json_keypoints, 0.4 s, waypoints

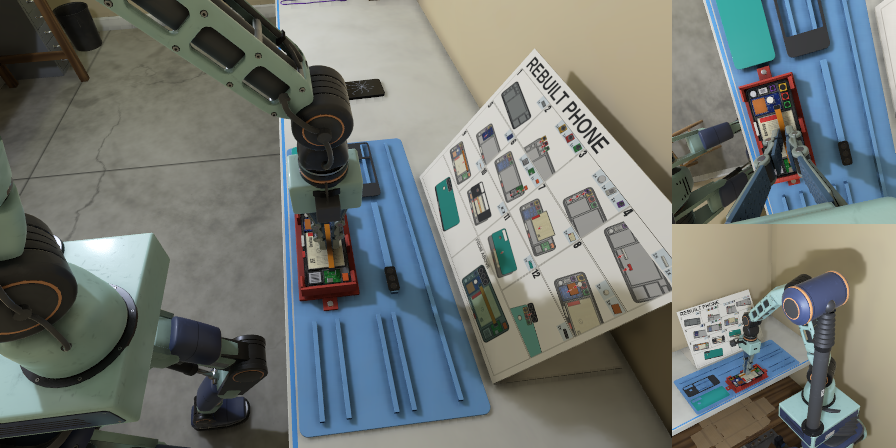R 383 138 50, 0 13 -99, 100 0 0, 8. Camera 369 -263 578, 4 63 -78, 99 -11 -3
{"arm": {"points": [383.3, 122.2, 169.3, 369.4, 137.5, 50.3, 397.2, 137.6, 50.3]}}

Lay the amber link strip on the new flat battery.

{"arm": {"points": [383.3, 122.3, 164.5, 369.3, 137.6, 45.5, 397.2, 137.8, 45.5]}}
